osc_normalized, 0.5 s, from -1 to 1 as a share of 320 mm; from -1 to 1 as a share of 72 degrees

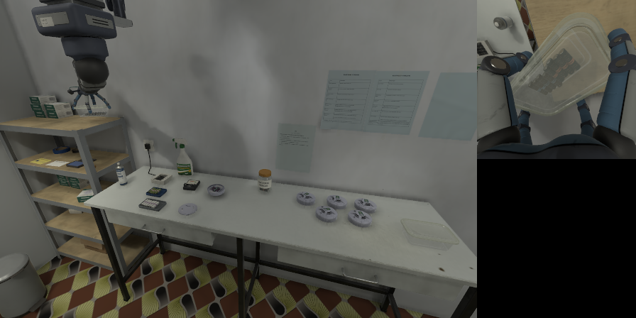R 369 500 472, 8 12 -99, 81 57 14, 107, tips 0 -57 147, 96 1 142, 0 66 149, -94 2 142. Base. Camera -671 -760 693, 88 26 -40, 28 -96 -2

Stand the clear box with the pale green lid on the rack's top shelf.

[0.000, 0.000, 0.000, 0.000, 0.000, 0.000, -0.23, 0.000, 0.000, 0.000, 0.000, 0.000, 0.000, 0.000, 0.000, 0.000, 0.000, 0.000, 0.000, 0.005, 0.292, 0.000]
